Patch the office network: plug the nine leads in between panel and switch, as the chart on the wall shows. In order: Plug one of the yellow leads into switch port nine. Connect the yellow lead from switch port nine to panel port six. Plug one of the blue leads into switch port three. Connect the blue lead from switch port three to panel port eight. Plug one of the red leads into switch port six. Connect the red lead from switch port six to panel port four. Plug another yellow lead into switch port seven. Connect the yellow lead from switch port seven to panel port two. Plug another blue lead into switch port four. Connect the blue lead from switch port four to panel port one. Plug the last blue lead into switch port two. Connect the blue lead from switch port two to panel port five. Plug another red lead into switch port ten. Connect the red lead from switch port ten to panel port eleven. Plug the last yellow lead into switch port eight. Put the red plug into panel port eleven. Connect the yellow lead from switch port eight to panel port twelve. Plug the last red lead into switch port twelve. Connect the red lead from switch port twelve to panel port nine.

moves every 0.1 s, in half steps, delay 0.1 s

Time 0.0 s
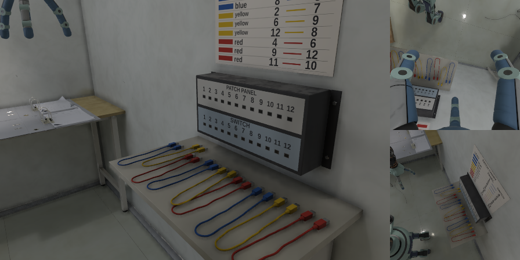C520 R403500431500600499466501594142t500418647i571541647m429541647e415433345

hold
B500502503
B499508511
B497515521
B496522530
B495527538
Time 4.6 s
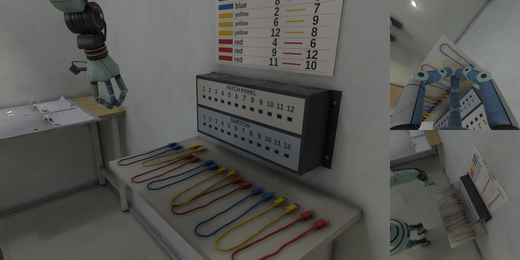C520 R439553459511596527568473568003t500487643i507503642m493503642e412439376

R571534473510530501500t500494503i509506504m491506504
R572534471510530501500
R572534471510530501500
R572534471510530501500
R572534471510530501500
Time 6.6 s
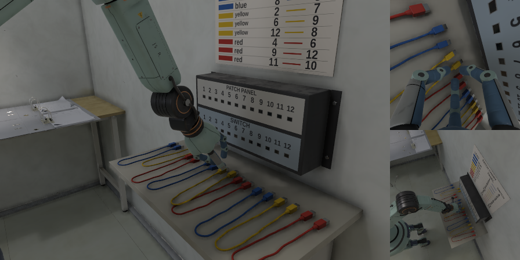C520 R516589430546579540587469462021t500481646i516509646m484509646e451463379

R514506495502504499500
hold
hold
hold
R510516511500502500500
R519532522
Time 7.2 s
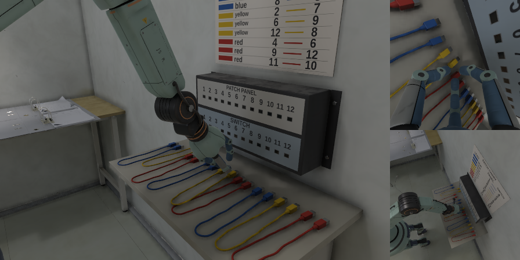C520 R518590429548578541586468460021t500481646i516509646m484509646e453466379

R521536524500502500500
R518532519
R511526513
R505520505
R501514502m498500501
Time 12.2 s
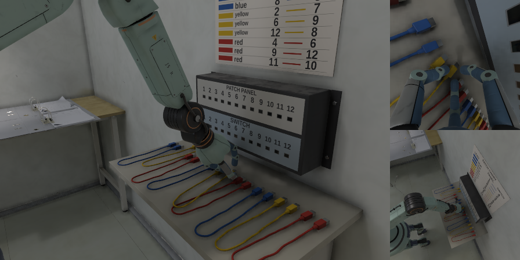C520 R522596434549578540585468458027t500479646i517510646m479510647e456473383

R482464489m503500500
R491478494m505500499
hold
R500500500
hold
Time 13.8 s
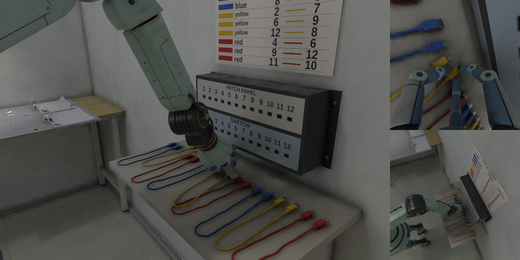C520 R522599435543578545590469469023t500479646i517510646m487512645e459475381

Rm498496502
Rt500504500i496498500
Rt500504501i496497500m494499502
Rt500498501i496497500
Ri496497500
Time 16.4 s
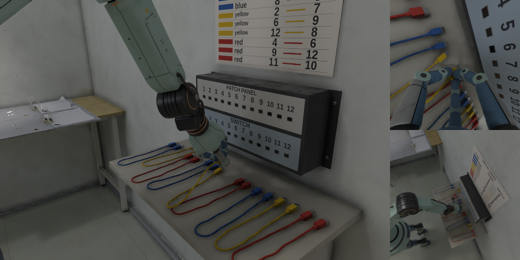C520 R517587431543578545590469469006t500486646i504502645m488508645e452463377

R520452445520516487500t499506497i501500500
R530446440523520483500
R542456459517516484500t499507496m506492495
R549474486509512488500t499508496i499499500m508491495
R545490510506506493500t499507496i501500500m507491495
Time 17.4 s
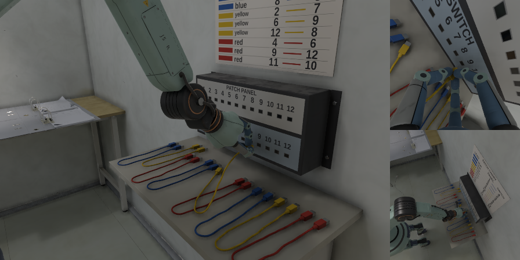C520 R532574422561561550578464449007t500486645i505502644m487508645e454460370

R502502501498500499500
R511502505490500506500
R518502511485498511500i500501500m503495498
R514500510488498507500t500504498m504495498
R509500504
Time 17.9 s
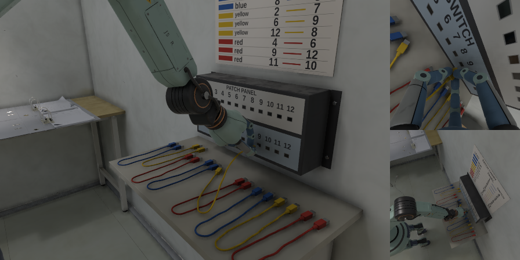C520 R534574423558566547580464452007t500485646i504502644m487508646e454461370

R505500503i499499499
R507498504
R509498504
R509500504i499500500
R511502507t500505498i498499500m506494497
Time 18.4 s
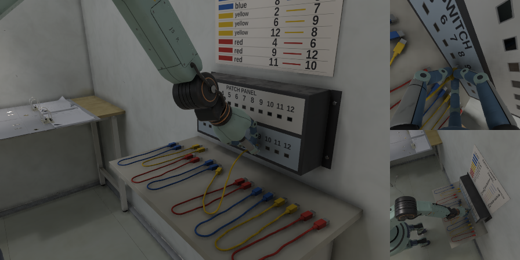C520 R536574424558568545580463453007t500485646i504502644m487508646e454461371

R510500509t500506497i497499499m507494496
R508500508t500507496i496498498m509494495
Rt499508496i496498497m510494494
Rt499509496i495497497m511493494
Rm511494494
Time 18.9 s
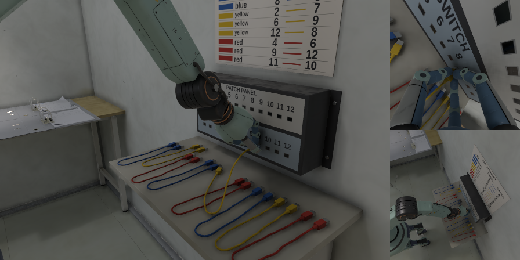C520 R537574425558568545580464453006t500485645i503502643m486506645e454462371

Rt499509496
Rt499508496m510494495
R502502501t500503499i498499499m505497498
R499502498t500499500i501500500m499500500
R491504496508500492500t500497500i502501500m498501500
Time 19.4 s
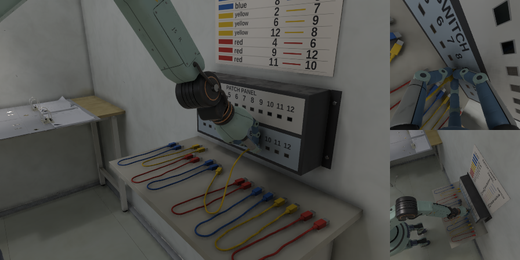C520 R537574425558568545580463453006t500486645i503502643m486507646e454462371

R482508491516500479500t500497500i503502500m497501500
R479508484520498470500
R479506484523498469500t500501500
R486504490516500477500t500501500i505503501
Rt500500501i508504502m501500500
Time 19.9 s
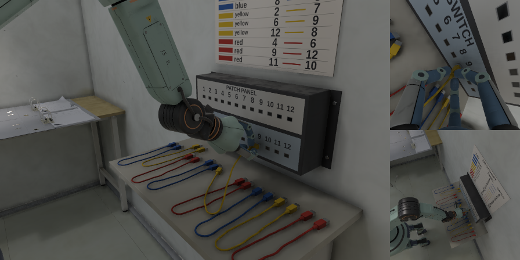C520 R534575422568549554573456448013t500482646i506504643m483509646e457465372

R498500499t500498501i509505503m500501501
Rt500500501i502501503m501500501
Rt500504500m503499500
Ri497498500m504498500
Rt500505500i495497500m505498500
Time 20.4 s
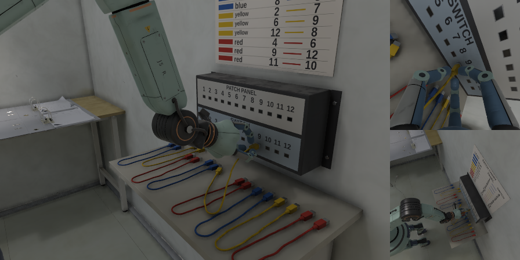C520 R533575422571544555571455446017t500483647i513507647m484509647e458467372

Rt500505500i495497499m504498500
Ri495497500m504498500
Rt500505500i495497500m504497500
Rt500505500i496498500m505497500
Rt500502499i497498498m504498498
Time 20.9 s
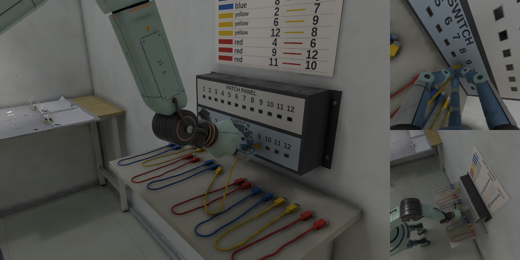C520 R533575422570544555571455446004t500490647i507504647m489506647e458467372

Rt500516491i481489486m520488487
Rt500527482i469482472m532481472
Rt500530479i466480467m535479467
Rt500525483i472483474m531482473
R505500505t500522485i474483476m529483476
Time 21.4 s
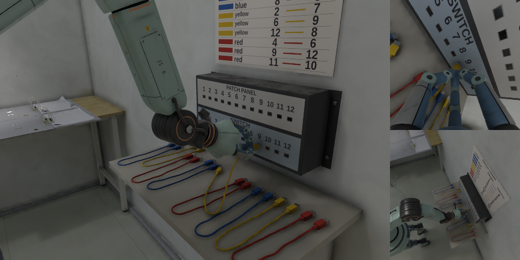C520 R533575422571545555571455446000t500494646i502503645m492504646e458466372

R510498509t500523484i473483475m530483475
R515498512t500524484i472482474m531483474
R519498515t500525483i472482473m532483473
R522498518t500525482i471481472m532482472
R524498521t500522485i475484477m528484477
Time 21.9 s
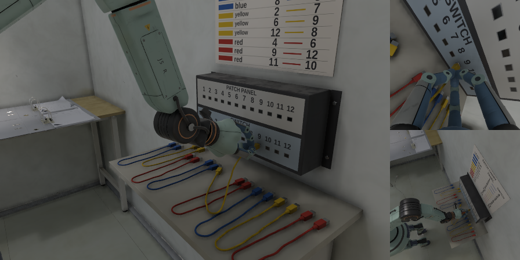C520 R534574422570545555571455446000t500493646i502503645m492504646e458467372

R520500518i475484478
Rt500519488i479486482m525487482
R512502511t500516490i483489486m521490485
R499504504t500505496i496496495m510496494
R496506501t500494500i508504501m498503500
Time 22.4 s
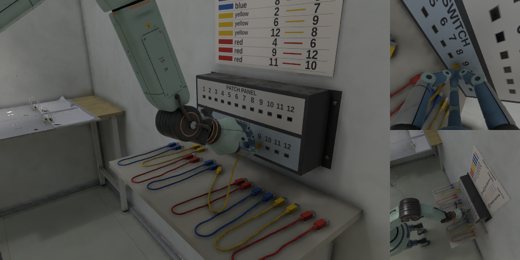C520 R535574423570545555571455446000t500493646i502503645m491503646e458466372

Rt500491501i511505502m495504501
Rt500491502i510504502
Rt500495501m495503501
hold
R486492490t500497500i504502500m496502500
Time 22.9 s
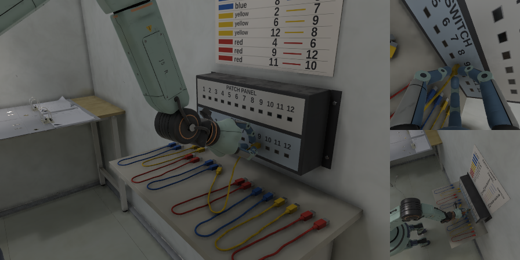C520 R534575423570545555571455446015t500483647i513507647m487508647e458467372

R467482477t500499500i502501500m498501500
R448486486498486506500t500499500i502502500m498501500
R433500509495470513500
R439526529490458516500
R454550542485452517500
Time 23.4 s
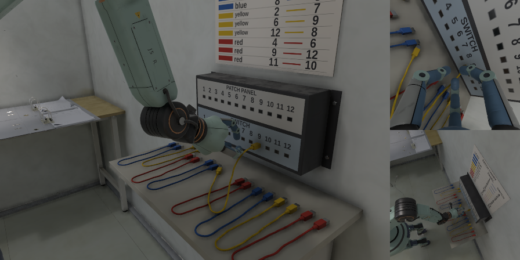C520 R522573422559550563580458458021t500482647i516509647m484509647e455461369

R468566543479452515500
R476568537476454512500
R480556528480464507500
R487540519487474503500
R493522511491486502500
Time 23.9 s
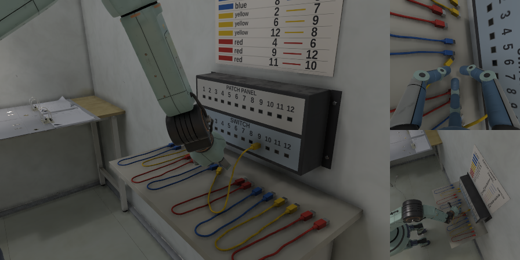C520 R513589432527566570593463499021t500482647i516510647m484509647e460469371

hold
R500500500500498500500
hold
R500502500
R503512513500502500500
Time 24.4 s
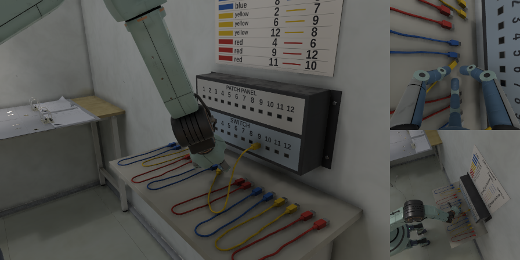C520 R512591433524568569593463504021t500482647i516510647m484509647e461471372

R509526527
R512532532500502500500
R511530528
R507526520
R505522512
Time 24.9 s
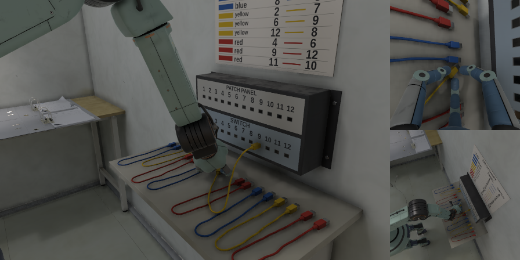C520 R515598439524568569593463503021t500482647i516510647m484509647e463477376

R503516505
R502508501500502500500
Rt500500501i498498500m502498500
Rt500503501i495497500m504497500
hold
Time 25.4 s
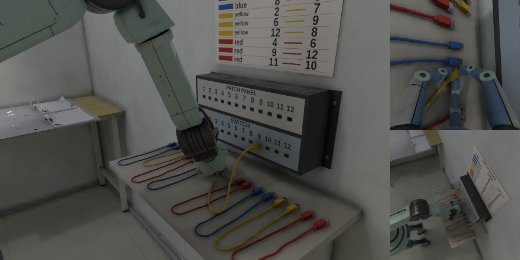C520 R515600440525568569593463502017t500485646i515509647m485510647e464480378

Rt500497501i495497500m499499500
Ri495497499
Ri495497499
Ri495497500
Ri496498500
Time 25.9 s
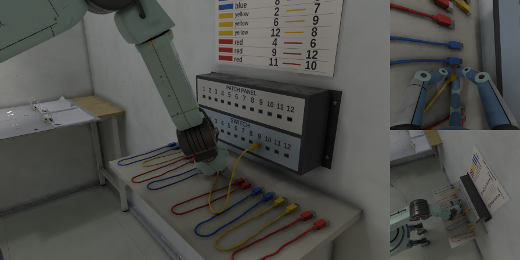C520 R515600440525568569593463502011t500486645i508505646m486510647e464480378

Ri496498500
Rt500501500i496498497m504496498
Rt500504498i493496495m507494496
R498502499
R499494498
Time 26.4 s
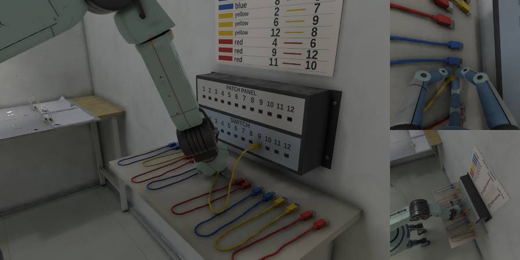C520 R515600440525568569593463502009t500486645i507504646m487509646e464480378

R495482497t500504498i493496495m507495496
R493468496t500505498i495497497m508495496
R493458494i497498499
R493454494i498499500m507494496
R493460494
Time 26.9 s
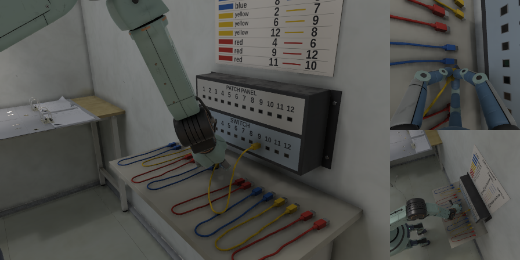C520 R514593439525568569593463502006t500486645i504502644m488509646e461474376

R497470497
R498484499
hold
hold
R499480498504508499500
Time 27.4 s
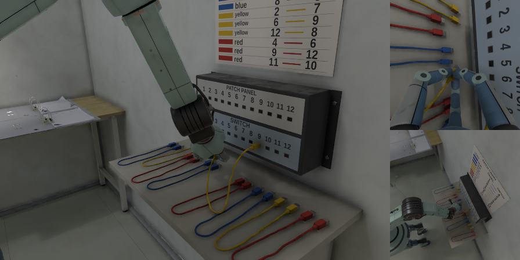C520 R513587439525568569593463502006t500486646i503502645m487508646e459469374

R497458495509520498500t500506497i499499499m506493496
R494438492511530497500
R492426492512536495500
R492418490512538493500i500499500
R492418490510538492500
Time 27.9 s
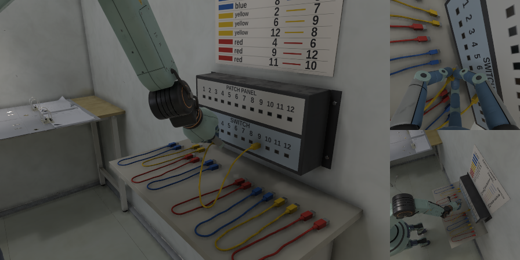C520 R512572437543561566589461477006t500486645i504502644m487508646e451459373

R494420490510538492500t500508496i499499499m507492495
R497422495510538492500i498498499m509491495
R513434505510532494500t500509496i496497498m510490494
R529454516507524498500i497498498
R538478522504514499500t500507497i499500500m506492496
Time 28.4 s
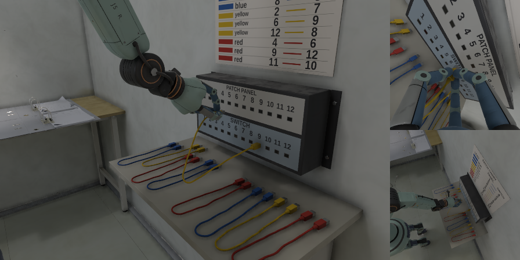C520 R514552436566552554575460447006t500486645i504501645m487508646e436447371

R535496524
R521502516
hold
hold
R501500498
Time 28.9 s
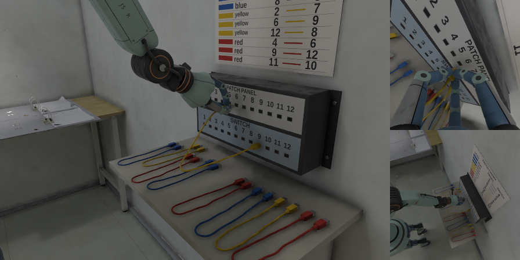C520 R519551440568551552572460443006t500486646i504502645m487508646e437448373

hold
hold
R509500506494502500500
R515500512489502501500
R513500512493500502500
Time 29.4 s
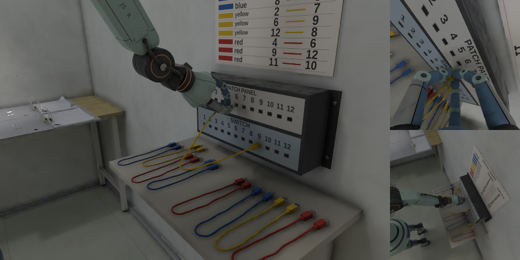C520 R521551441569553550572459444006t500486646i504502645m487508646e437449373

R509500506
R505500503
R505500503
R507500506
R511500507
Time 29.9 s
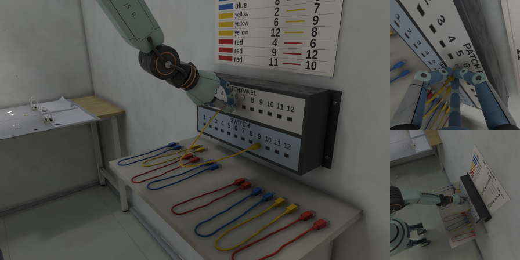C520 R523551442568555549573459445006t500486646i504502645m487508646e438450374

R513500507t499508496i499499499m508491494
R513500507t499509495i499498499m509490493
R509502506t499510495i498498499m511490493
Rt499510495m510490493
R507502504t499510495
